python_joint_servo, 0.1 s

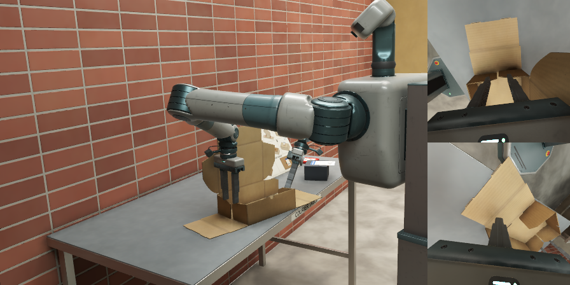R joints 67 51 -83 90 102 -61 -2, 620 -234 42, 1 51 -86, -53 73 43, 0. L joints 100 25 -120 99 94 -63 -21, 600 122 88, 1 0 -100, 100 -3 1, 49. Torso joints 729. Base. Camera -583 1151 624, 76 -62 -20, -64 -77 -6
right.servo_j([1.175, 0.887, -1.454, 1.567, 1.787, -1.059, -0.032])
right.gripper.move(0.000)
left.servo_j([1.737, 0.442, -2.097, 1.735, 1.643, -1.094, -0.366])
left.gripper.move(0.049)
torso.move(0.729)
base.move(0.000, 0.000, 0.000)

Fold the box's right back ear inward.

right.servo_j([1.161, 0.841, -1.411, 1.375, 1.890, -1.094, -0.104])
left.servo_j([1.707, 0.435, -2.105, 1.712, 1.640, -1.080, -0.378])
left.gripper.move(0.051)
torso.move(0.728)
